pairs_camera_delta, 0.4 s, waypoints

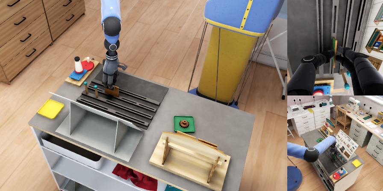R -177 -58 1584, -8 75 66, -39 58 -71, 2, tips 0 -14 177, 15 11 178, -15 11 179. Base. Camera 2095, 3 -67 -74

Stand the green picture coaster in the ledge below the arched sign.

position x=+1 y=-15 z=-17 grip=-2 thumb thumb_x=+0 thumb_y=+5 thumb_z=-2 index index_x=+0 index_y=-3 index_z=-1 middle middle_x=+0 middle_y=-3 middle_z=-2
